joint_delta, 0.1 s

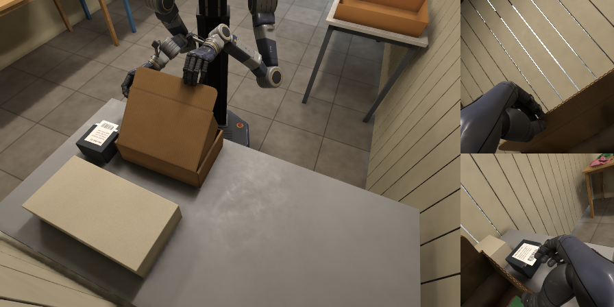R joints 34 -25 -40 133 -60 -60 113, 408 -287 949, 86 -4 -50, -4 -100 0, 60, tips 15 9 124, 21 85 125, 4 85 125, -12 84 121, -27 87 110. L joints 12 37 -64 121 -21 -67 44, 484 -60 1082, 71 -29 -64, -59 25 -77, 0, tips 15 -40 125, 21 -53 125, 3 -53 125, -13 -53 122, -28 -50 109. Torso joints 552. Base. Camera 1189 62 1642, -59 3 -81, 0 100 4

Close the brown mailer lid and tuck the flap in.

R475487576514548532479501t500500500i500500500m500500500r500500500 L500498500500498500502500t501482493i500505498m501509495r500503499l500501500 B500500500
